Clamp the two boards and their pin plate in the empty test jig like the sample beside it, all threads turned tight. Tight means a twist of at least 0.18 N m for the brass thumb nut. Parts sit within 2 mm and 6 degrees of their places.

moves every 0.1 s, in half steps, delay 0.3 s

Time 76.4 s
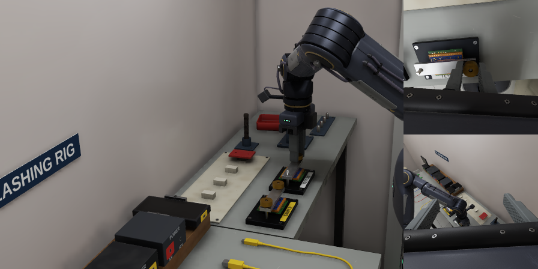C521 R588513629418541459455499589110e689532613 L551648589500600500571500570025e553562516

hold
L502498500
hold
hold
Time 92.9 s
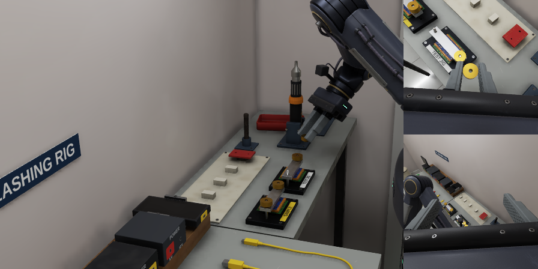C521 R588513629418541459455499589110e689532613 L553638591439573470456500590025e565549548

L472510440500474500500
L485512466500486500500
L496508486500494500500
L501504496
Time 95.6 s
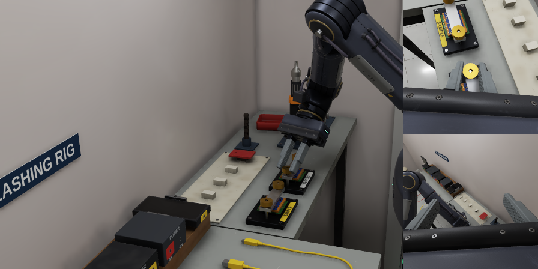C521 R588513629418541459455499589110e689532613 L541646567453573450427500569025e561551538

hold
L502500498502486498500
L504500497505462495500
L505500495509436495500
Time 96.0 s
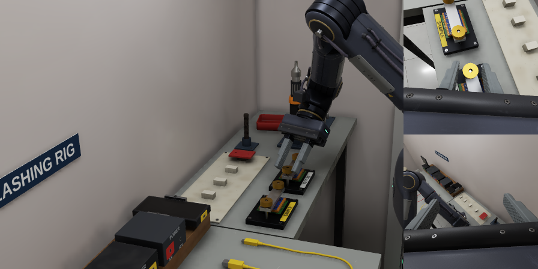C521 R588513629418541459455499589110e689532613 L541646567453573450427500569038e561551538

L505500495513416494500
L507500495515404496500
L508500499518402499500e484516474
L510500498519404503500e489510465
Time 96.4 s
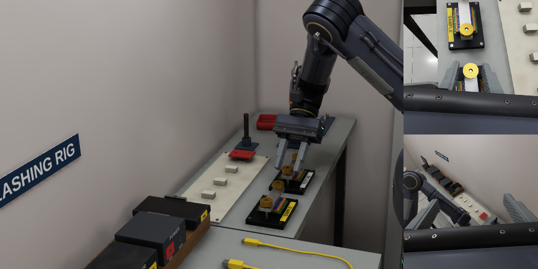C521 R588513629418541459455499589110e689532613 L542646566475577442408500540038e559553538

L510500498517404505500e498502460
L508500501515402508500
L507500505514402510500
L505500505512402514500
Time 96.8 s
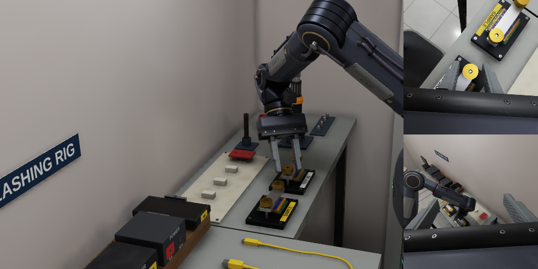C521 R588513629418541459455499589110e689532613 L543646566517585450406500467038e557555531

L505500505511400517500
L503500506507400517500
L501500506503404518500
L499500506501404518500
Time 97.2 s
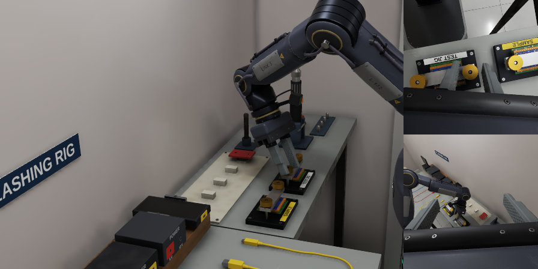C521 R588513629418541459455499589110e689532613 L544647567536591481453500411038e562551522

L497498505497402517500e543470479
L497498505492404515500
L496500501490402516500
L498500500488402514500
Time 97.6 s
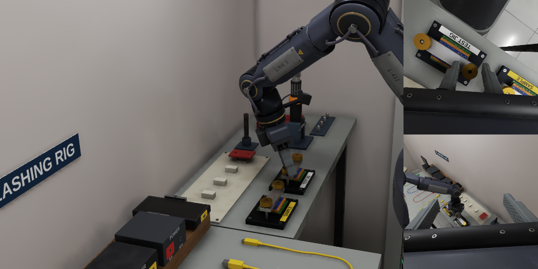C521 R588513629418541459455499589110e689532613 L544647568527596507526500403038e571544516

L498500498485400510500
L498500498485400508500
L500500498483400505500
L502500498484410502479
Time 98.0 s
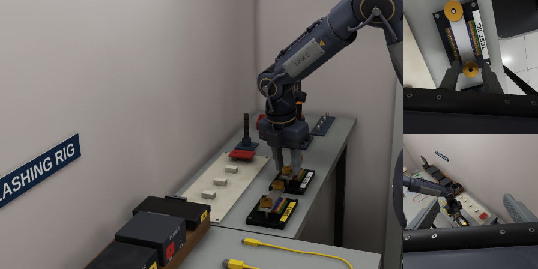C521 R588513629418541459455499589110e689532613 L543647569508599513584500446038e580538519

L500500498486426500500
L502500498492452499500
L502498498496478499500
L502498498
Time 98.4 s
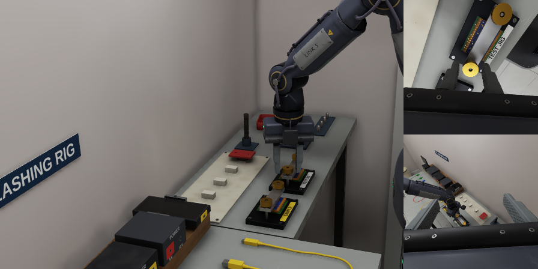C521 R588513629418541459455499589110e689532613 L543647568499600503599500514038e583535526

hold
hold
L502498498500500500490
hold
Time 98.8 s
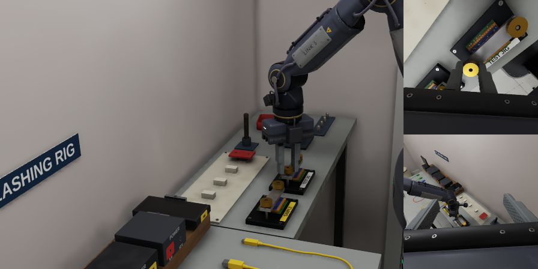C521 R588513629418541459455499589110e689532613 L542647568500600500596500529025e583535527

hold
L502498498500528500500
L502498498500560500500e493506483
L502498498500586500500
L502498498500602500500
L502498498500612500500
L502498498500614500500
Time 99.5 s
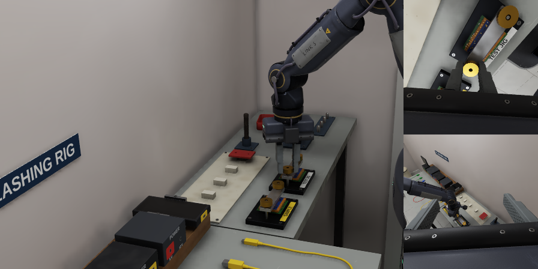C521 R588513629418541459455499589110e689532614 L542647568500600500600500491025e581536525

L502498498500612500500
L502498498500610500500
L502498498500614500500
L502498498500610500500e484512478
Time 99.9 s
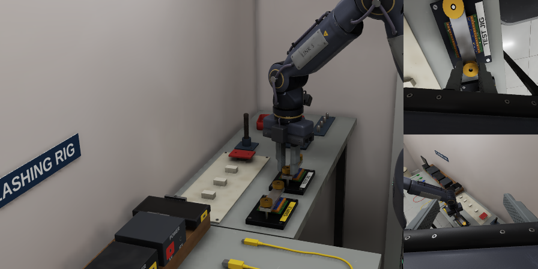C521 R588513629418541459455499589110e689532614 L543647568500600500560500420025e579538521

L502498498500612500500
L502498498500612500500
L502498500500612500500
L502498500500612500500
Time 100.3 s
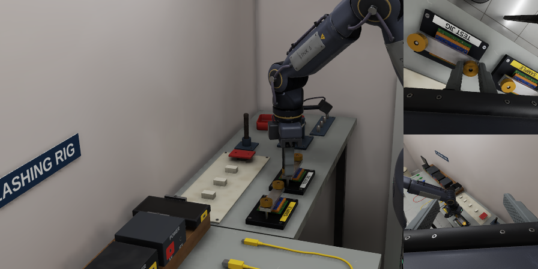C521 R588513629418541459455499589110e689532613 L543647568500600500480500402025e577540517

L502498500500612500500
L502498500500612500500
L502498500500612500500
L502498500500610500500e486518478
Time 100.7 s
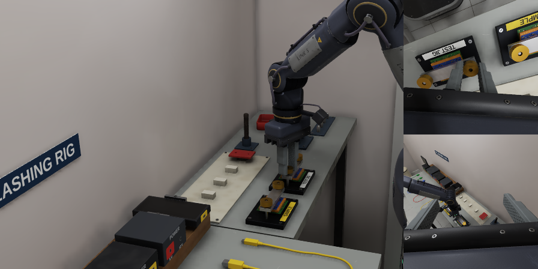C521 R588513629418541459455499589110e689532613 L543647568500600500413500450025e574542514

L502498500500610500500
L502498500500614500500
L502498500500612500500
L502498500500612500500
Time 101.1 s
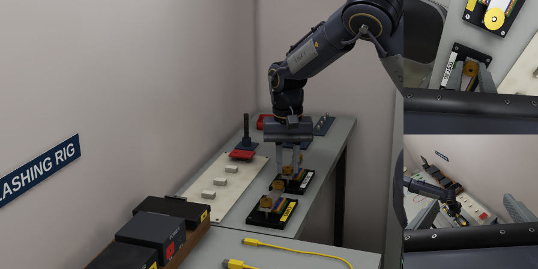C521 R588513629418541459455499589110e689532613 L542647568500600500405500531025e572546510

L502498500500610500500
L502498500500612500500e482522478
L502498498500612500500
L502498498500614500500
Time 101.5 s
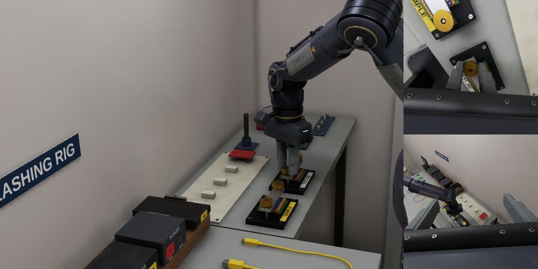C521 R588513629418541459455499589110e689532614 L542648568500600500460500592025e569549506

L502498498500612500500
L502498498500608500510
L502498498500592500509e485526482
L502498498500572500500
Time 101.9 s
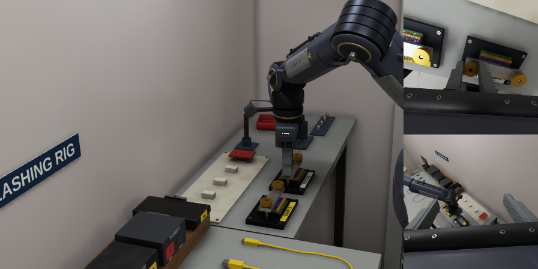C521 R588513629418541459455499589110e689532613 L542648568500600500542500591025e565554502

L502498500500542500500
hold
hold
hold
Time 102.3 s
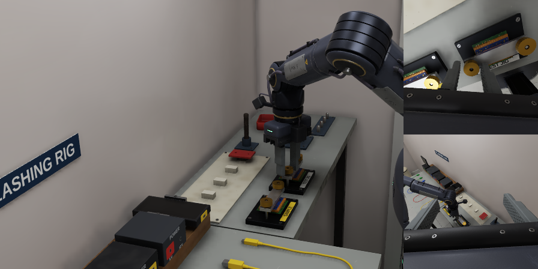C521 R588513629418541459455499589110e689532613 L542647568500600500582500557034e563558499

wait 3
L502500500500470500500
L502500500500438500500
L502498500500412500500
L502498500500394500500
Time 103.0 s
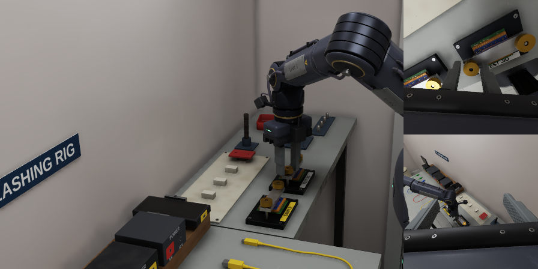C521 R588513629418541459455499589110e689532613 L542648568500600500581500558034e563557500

L502498500500386500500
L502498500500384502500e515480518
L502498500500384500500
L502498500500386500500
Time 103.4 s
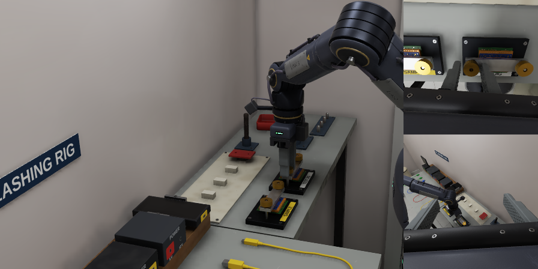C521 R588513629418541459455499589110e689532613 L542648568500600500525500597034e567552504

L502498502500382500500
L504498501500384500500
L502500500500384500500
L502500500500384500500
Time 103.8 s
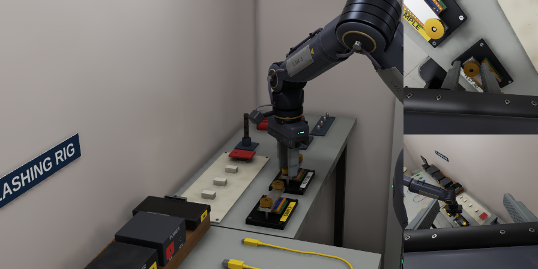C521 R588513629418541459455499589110e689532613 L542648568500600500442500581034e570548508

L502498500500384500500e508488515
L502498500500384500500
L500498500500384500500
L502500500500384500500
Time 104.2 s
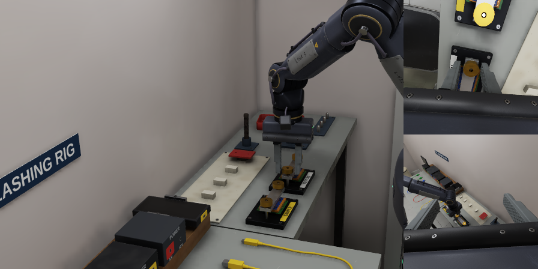C521 R588513629418541459455499589110e689532613 L543648568500600500400500508034e573544512

L502500500500386500500
L500498500500384500500
L500498500500386500500
L502498500500384500500
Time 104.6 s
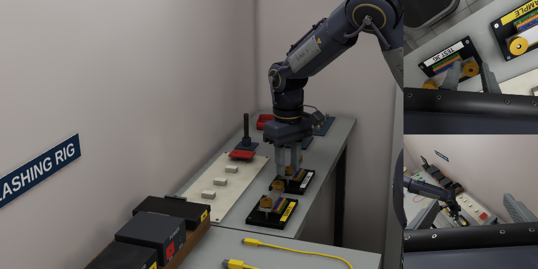C521 R588513629418541459455499589110e689532613 L543648568500600500430500428034e575541516

L502500500500382500500e508494513
L502500500500386500500
L500500500500384500500
L500498500500384500500
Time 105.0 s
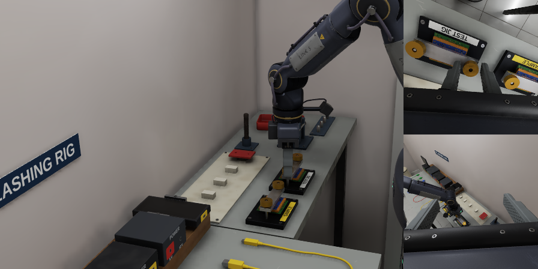C521 R588513629418541459455499589110e689532613 L543648568500600500510500400034e578539519

L502498500500386500500
L502498500500386502483
L502498500500406502500
L502498500500426500500
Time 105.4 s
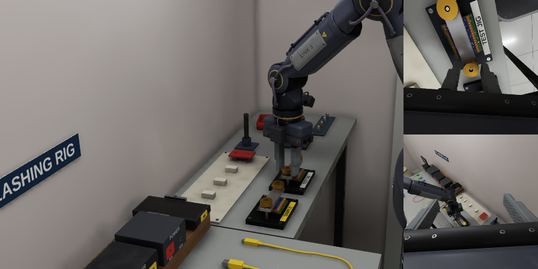C521 R588513629418541459455499589110e689532613 L542648568500600500583500444034e580537523

L502500498500458500500
L502500498500486500500
L502500498500498500500
hold
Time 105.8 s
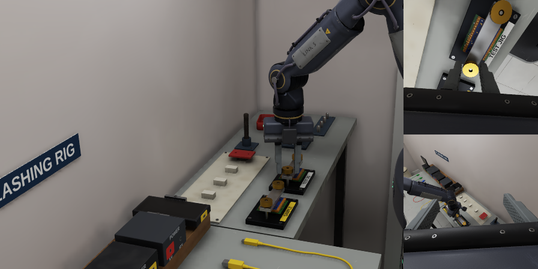C521 R588513629418541459455499589110e689532613 L542648568500600500600500505025e582536526

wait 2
L502500500500530500500
L502500500500562500500
L502500500500588500500e489508479
L502500500500606500500
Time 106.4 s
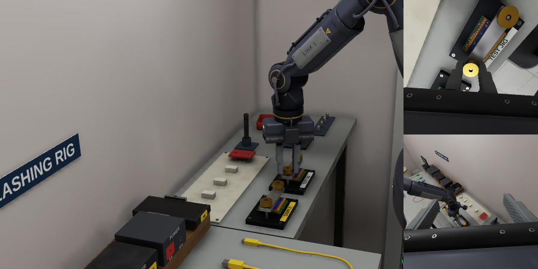C521 R588513629418541459455499589110e689532613 L542648568500600500600500505025e582536526

L502500500500614500500
L502500500500616500500
L502500500500614500500
L502500500500614500500
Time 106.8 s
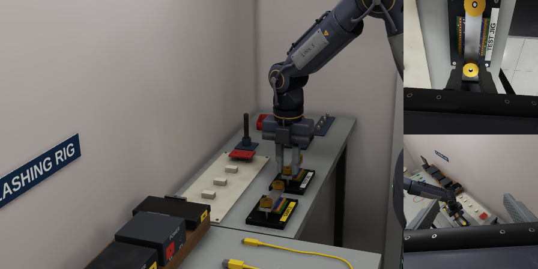C521 R588513629418541459455499589110e689532613 L543648568500600500579500439025e579538522

L502500500500614500500
L502500500500616500500e484514478
L502500500500618500500
L502500500500616500500
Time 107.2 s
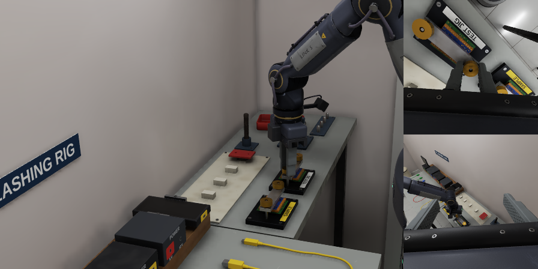C521 R588513629418541459455499589110e689532613 L543648568500600500505500400025e577539518

L502500500500618500500
L502500500500618500500
L502500500500616500500
L502500500500614500500
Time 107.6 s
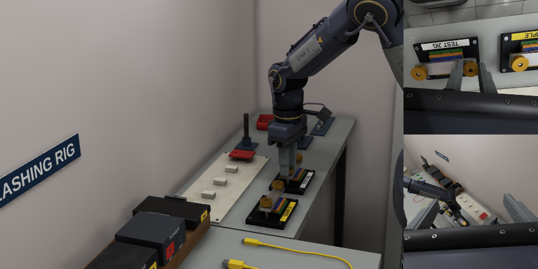C521 R588513629418541459455499589110e689532613 L543648568500600500427500432025e574542514

L502500500500614500500e484518478
L502500500500616500500
L502500500500616500500
L502500500500616500500
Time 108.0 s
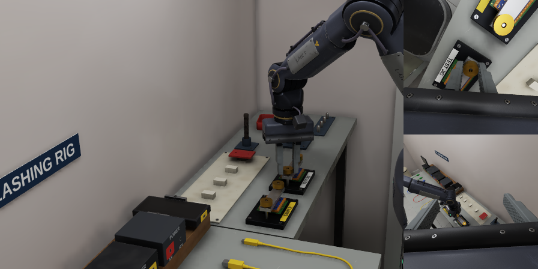C521 R588513629418541459455499589110e689532613 L542648568500600500401500513025e572545510

L502500500500616500500
L502500500500616500500e482524478
L502500500500616500500
L502500500500618500500
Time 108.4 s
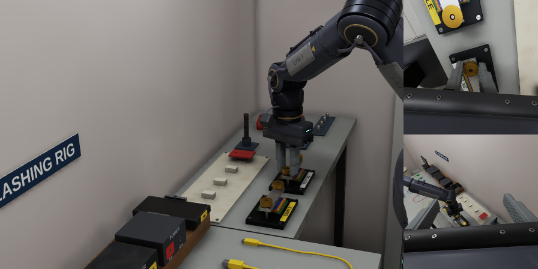C521 R588513629418541459455499589110e689532613 L542648568500600500446500584025e569549506

L502500500500614500500
L502500500500612500510
L502500500500596500509e485526480
L502500500500574500500
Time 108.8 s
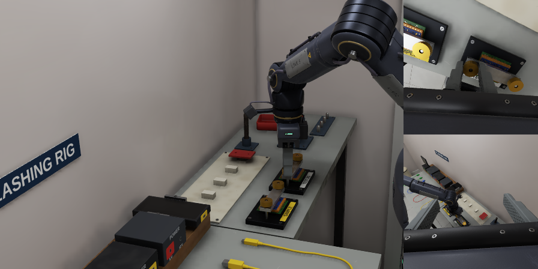C521 R588513629418541459455499589110e689532613 L542648568500600500530500595025e565554502

L502500500500542500500
hold
hold
L502498500
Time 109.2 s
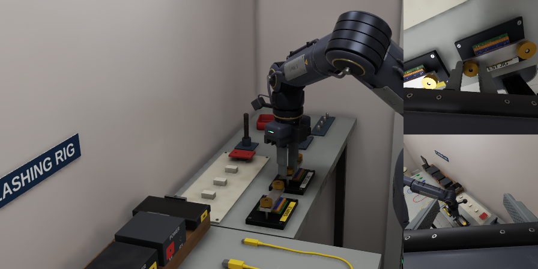C521 R588513629418541459455499589110e689532613 L542648568500600500582500557029e563559499

hold
hold
L502498500500472500500
L502498500500440500500
L502500500500414500500
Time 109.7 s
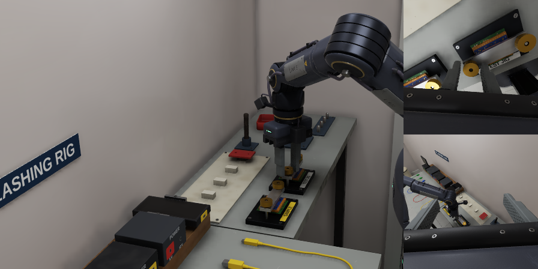C521 R588513629418541459455499589110e689532613 L542648568500600500583500555034e563559499

L502500500500396500500
L502498500500388500500e513478516
L502498500500384500500
L502498500500388500500
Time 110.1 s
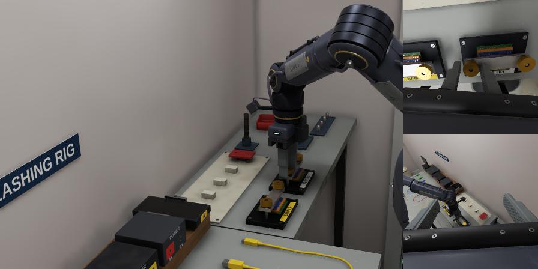C521 R588513629418541459455499589110e689532613 L543648568500600500537500593034e565554502

L502498500500386500500
L502498500500388500500
L502498500498386500500
L502498500498388500500e511486517
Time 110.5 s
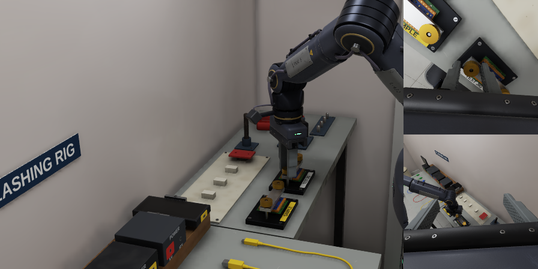C521 R588513629418541459455499589110e689532613 L543648568500600500454500589034e569549506

L502498500500384500500
L502500500500384500500
L502500502500386500500
L502498502500388500500
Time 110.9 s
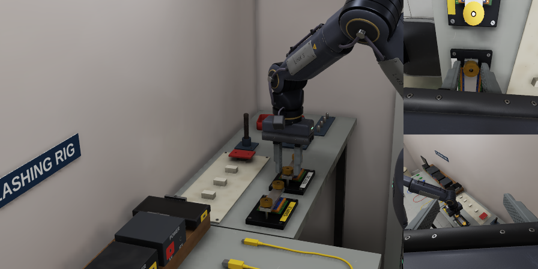C521 R588513629418541459455499589110e689532613 L543648568501600500403501523034e572545510

L502498500500386500500
L502498500500388500500
L500498500500388500500e508492513
L500498500500388500500
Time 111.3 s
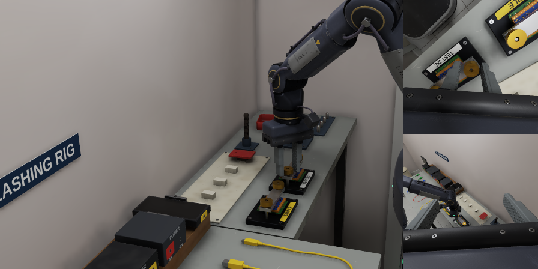C521 R588513629418541459455499589110e689532613 L543648568501600500420501441034e574542515

L502500500500388500500
L502500500500386500500
L502498500500386500500
L502498500500388500500
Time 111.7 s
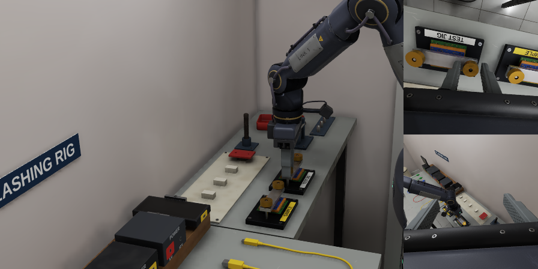C521 R588513629418541459455499589110e689532613 L543648568500600501491501400034e577540518

L502498500500390500483
L500498500500404500500
L500500500500428500500e503498506
L502500500500460500500
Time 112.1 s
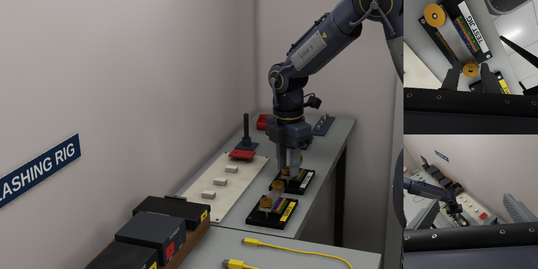C521 R588513629418541459455499589110e689532613 L543648568500600501570500428034e579537522

hold
hold
hold
hold
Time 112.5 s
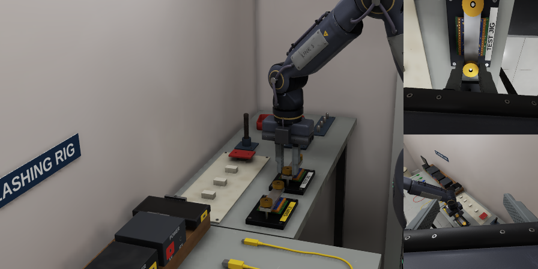C521 R588513629418541459455499589110e689532613 L543648568500600500590500456025e580537523

L502500500500530500500
L502500500500560500500
L502500500500588500500
L502500500500604500500
L502500500500610500500
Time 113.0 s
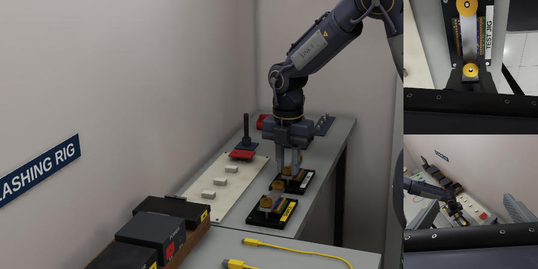C521 R588513629418541459455499589110e689532613 L543648568500600500578500437025e579538522

L502500500500616500500
L502500500500614500500
L502500500500612500500e486512478
L502500500500614500500
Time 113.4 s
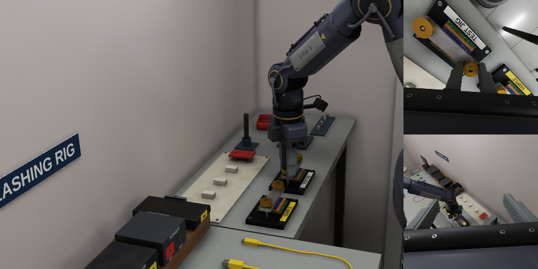C521 R588513629418541459455499589110e689532613 L543648568500600500507500400025e577539519

L502500500500614500500
L502500500500616500500
L502500500500612500500
L502500500500612500500
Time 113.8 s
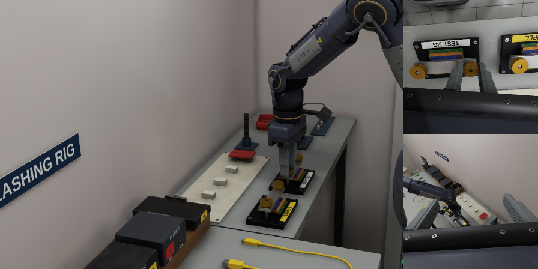C521 R588513629418541459455499589110e689532613 L543648568500600500429500430025e575542515

L502500500500616500500
L502500500500614500500e484518478
L502500500500614500500
L502500500500616500500
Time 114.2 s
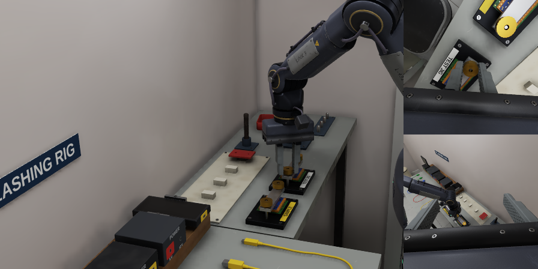C521 R588513629418541459455499589110e689532613 L542648568500600500400500507025e572544512

L502500500500616500500
L502500500500612500500
L502500500500614500500e482524478
L502500500500614500500
